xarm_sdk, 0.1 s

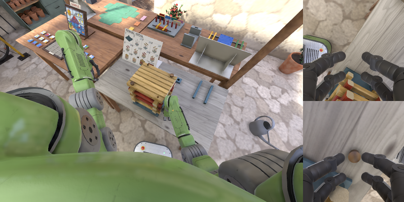R 400 -46 65, 0 0 -100, -98 -19 0, 25, tips 18 -21 146, 18 21 146, -18 21 146, -18 -21 146. L 471 472 340, 0 0 -100, 98 22 0, 24, tips 19 20 147, 18 -20 147, -18 -20 146, -18 21 147. Base. Camera 94 14 914, 43 9 -90, 20 -98 0
right.set_servo_cartesian([400.1, -46.0, 64.9, -179.8, -0.2, -78.9])
right.set_gripper_position(169)
right.move_thumb(18.4, -20.6, 146.4)
right.move_index(18.4, 20.6, 146.4)
right.move_middle(-18.4, 20.6, 146.2)
right.move_ring(-18.4, -20.5, 146.3)
left.set_servo_cartesian([470.9, 471.8, 339.6, 180.0, 0.0, 102.8])
left.set_gripper_position(165)
left.move_thumb(18.7, 20.1, 146.6)
left.move_index(18.4, -20.3, 146.7)
left.move_middle(-18.4, -20.4, 146.5)
left.move_ring(-18.4, 20.6, 146.7)
base.move(0.0, 0.0, 0.0)

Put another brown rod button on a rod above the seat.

right.set_servo_cartesian([398.7, -44.9, 35.1, -179.8, 0.1, -78.9])
right.move_thumb(18.3, -20.5, 146.4)
right.move_ring(-18.4, -21.4, 146.4)
left.set_servo_cartesian([471.1, 472.0, 339.4, 180.0, 0.0, 102.7])
left.set_gripper_position(166)
left.move_thumb(18.6, 20.2, 146.6)
left.move_index(18.4, -20.7, 146.9)
left.move_middle(-18.4, -20.9, 146.7)
left.move_ring(-18.4, 20.9, 147.0)
base.move(-0.2, 0.0, 0.0)
